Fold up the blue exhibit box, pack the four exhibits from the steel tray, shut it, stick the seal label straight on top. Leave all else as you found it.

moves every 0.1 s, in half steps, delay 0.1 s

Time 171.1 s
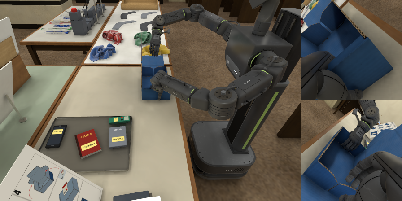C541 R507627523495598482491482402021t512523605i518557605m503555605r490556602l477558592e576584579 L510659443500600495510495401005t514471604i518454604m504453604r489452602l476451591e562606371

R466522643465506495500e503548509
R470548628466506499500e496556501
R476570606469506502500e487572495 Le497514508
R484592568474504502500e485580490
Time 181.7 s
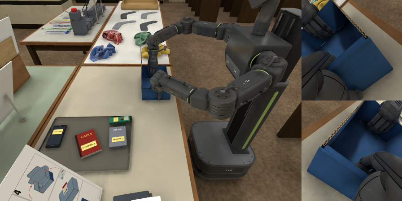C541 R506655503504599514496514401050t512511604i518572605m503574605r489576602l477570592e560599564 L510659443501600495509495401005t514471604i518455603m504453603r490453602l477452591e561606372

R496504498r500497500
R494504500i500497501m500498500r500496500
Rm500498500r500496500
Rr500495500
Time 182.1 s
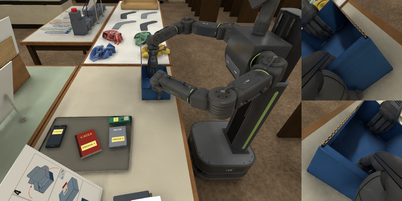C541 R506655503504599514496514401047t513511604i518570605m503572605r489572602l477569592e560599564 L510659443501600495509495401005t514471604i518455603m504453603r490453602l477452591e561606372

Rm500499500
Rm500501500
Rm500501500r500497500
R500500500t500505500i500501499m500495500r500500501l500495500
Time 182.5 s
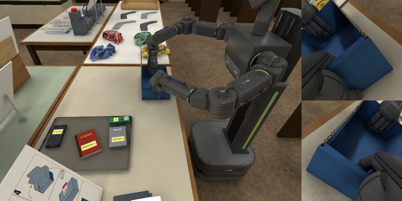C541 R506656503504599514496514401047t512511604i518569606m503572605r489570602l477569592e560599564 L510659443501600495509495401005t514471604i518455603m504453603r490453602l477452591e561606372

R500496500500502500500m500495500r500501500
R501494501m500495500l500495500
R500494500t500504500i500501500m500501500l500499500
R500494500m500501500l500501500
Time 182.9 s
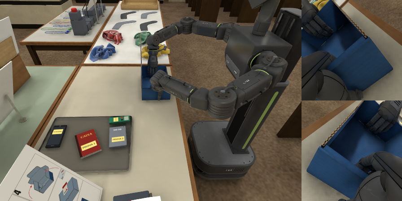C541 R506655503504599514495514401041t513516604i518570605m503569605r489570602l477565592e560598564 L510659443501600495509495401005t514471604i518455603m504453603r490453602l477452591e561606372

R499494499t500503500l500501500
R497494500t500503500
R497496500t500503500
R497496500t500503500
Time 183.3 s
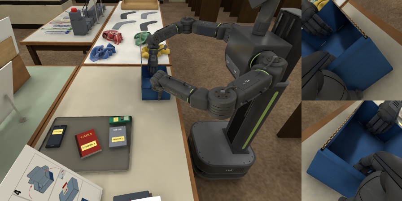C541 R506654503504599514495514401038t513520604i518570605m503571606r489571602l477566592e560598564 L510659443501600495509495401005t514471604i518455603m504453603r490453602l477452591e561606372

hold
Rt500502500
Rt500502500
Rt500502500
Rt500502500
Rt500502500
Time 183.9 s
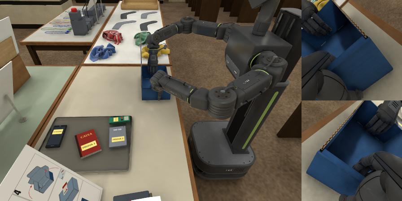C541 R506653503504599514495514401034t513524604i518570605m503571606r489571602l477566592e560598564 L510659443501600495509495401005t514471604i518455603m504453603r490453602l477452591e561606372

R497502497t500502500
hold
hold
Rt499501500
hold
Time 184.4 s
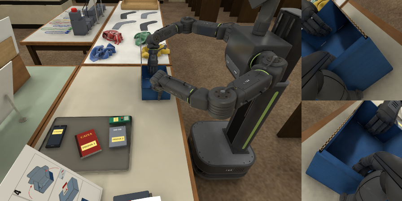C541 R506653503504599514495514401032t512526604i518570605m503571606r489571602l477566592e560598564 L510659443501600495509495401005t514471604i518455603m504453603r490453602l477452591e561606372

Rt500501499i500497500r500499500
Rt501504498i500495500m500497499
Rt501504499
Rr500499500
Rt500502500r500499500
Rt500504499i500497500m500498500
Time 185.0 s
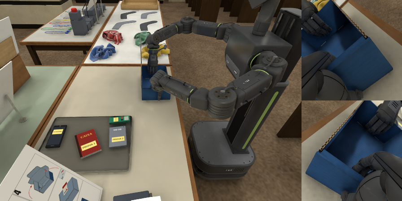C541 R506653503504599514495514401027t513529603i518567605m503569605r490570602l477566592e560598564 L510659443501600495509495401005t514471604i518455603m504453603r490453602l477452591e561606372

R499500499497500500500t500505499i500496500m500497500r500499500l500499500
R499500499493500501500t501506498i499495500r500498500
R497500500487500501500t501507498i499495500m500497500
R497500500486500500500t501509497i500494499m500496500r500498500l500499500
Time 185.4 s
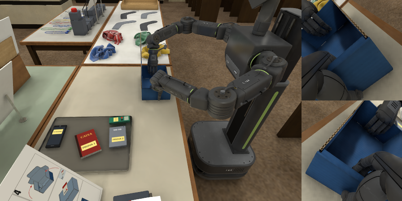C541 R506653503504599510495511401023t513530603i517565605m503567605r490568602l477565592e561599565 L510659443501600495510495401005t514471604i518455603m504453603r490453602l477452591e561606372

R497500500486500500500t501510497r500498500
R497500500484500501500t501512496i500494499m500496500r500498500
R497500500484500501500t501513495m500497499r500498500l500499500
R500500500486500500500t501514495i500494499m500496499r500498500
